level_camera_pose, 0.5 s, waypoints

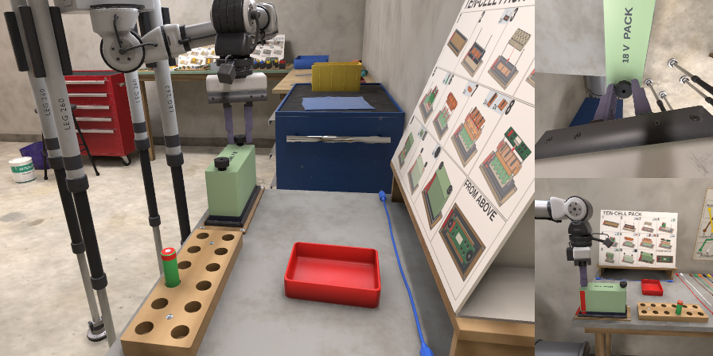R -61 201 728, 0 100 0, -99 0 -12, 24. Camera 327, -1 37 93, 100 3 0
R485550432500600500401500488024

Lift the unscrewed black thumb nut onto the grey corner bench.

R485550432500600500474500404021
